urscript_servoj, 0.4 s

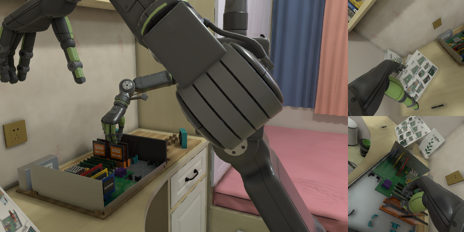R joints 70 52 -84 85 111 -55 -57, 496 -207 135, -1 2 -100, 21 98 1, 10, tips 15 34 124, 24 60 126, 6 59 125, -10 41 64, -21 39 58. L joints 89 104 -41 120 104 -96 21, 284 429 473, 0 -2 -100, -100 0 0, 96, tips 15 12 123, 21 -106 124, 4 -106 125, -13 -107 122, -28 -104 102. Torso joints 457. Base. Camera -54 852 531, 27 -93 -25, -96 -28 -1
servoj([1.2292, 0.9117, -1.4711, 1.4887, 1.9342, -0.9602, -0.9993]) # right
rq_move(228) # right
set_thumb([0.015, 0.034, 0.124]) # right
set_index([0.024, 0.060, 0.126]) # right
set_middle([0.006, 0.059, 0.125]) # right
set_ring([-0.010, 0.041, 0.064]) # right
set_little([-0.021, 0.039, 0.058]) # right
servoj([1.5597, 1.8095, -0.7122, 2.0935, 1.8145, -1.6757, 0.3734]) # left
rq_move(0) # left
set_thumb([0.015, 0.012, 0.123]) # left
set_index([0.021, -0.106, 0.124]) # left
set_middle([0.004, -0.106, 0.125]) # left
set_ring([-0.013, -0.107, 0.122]) # left
set_little([-0.028, -0.104, 0.102]) # left
set_torso([0.457])
set_base([0.000, 0.000, 0.0000])

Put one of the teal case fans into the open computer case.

servoj([1.2354, 0.9408, -1.4807, 1.5253, 1.9222, -0.9290, -0.9612]) # right
rq_move(184) # right
set_thumb([0.015, 0.021, 0.125]) # right
set_index([0.024, 0.072, 0.126]) # right
set_middle([0.006, 0.072, 0.126]) # right
set_ring([-0.010, 0.040, 0.066]) # right
servoj([1.5599, 1.8110, -0.7129, 2.0947, 1.8152, -1.6746, 0.3733]) # left
set_base([0.000, 0.000, 0.0002])
